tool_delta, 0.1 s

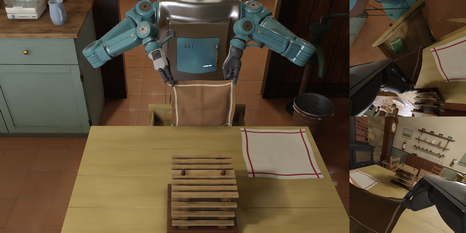R -9 756 1155, 42 89 -16, 0 -18 -98, 0, tips 15 40 125, 16 53 126, 7 45 63. L 229 758 1162, 0 35 -94, 53 -80 -29, 0, tips 12 -40 125, 17 -51 126, 7 -45 63. Base. Camera 1779, 0 62 78, 100 0 0

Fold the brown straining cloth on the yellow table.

R498520506498500499500t502522491i504479491m500500500 L498503519501500500500t504478492i503520492m500500500
